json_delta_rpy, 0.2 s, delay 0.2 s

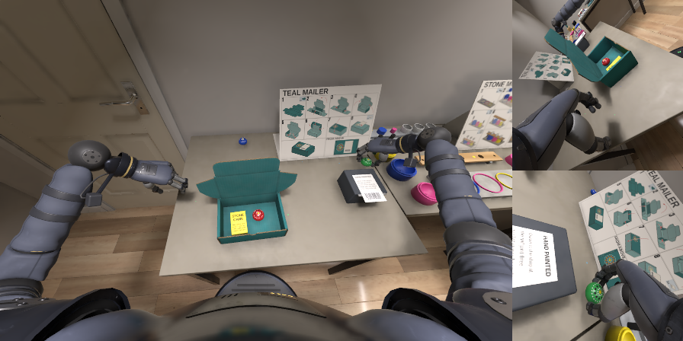R 593 -468 53, 11 -9 -99, 64 77 0, 36, tips 15 20 124, 24 71 125, 6 71 125, -10 40 62, -21 40 56. L 417 281 114, 14 1 -99, -11 99 -1, 58, tips 15 -10 125, 24 -83 125, 6 -83 125, -10 -40 66, -22 -39 60. Base. Head 0 53. Camera 125 0 605, 60 0 -80, 0 -100 0

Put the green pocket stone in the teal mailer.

{"right": {"position": {"x": -19.0, "y": 19.6, "z": 24.8}, "rotation": {"roll": -0.1, "pitch": -0.1, "yaw": 0.7}, "grip": 0.22, "thumb": {"thumb_x": 0.1, "thumb_y": 3.8, "thumb_z": -1.0}, "index": {"index_x": -0.1, "index_y": -2.3, "index_z": -0.8}, "middle": {"middle_x": -0.5, "middle_y": -1.0, "middle_z": -0.3}, "ring": {"ring_x": 0.1, "ring_y": 0.5, "ring_z": -1.3}, "little": {"little_x": -0.5, "little_y": -0.1, "little_z": -1.6}}, "left": {"grip": 0.61}}
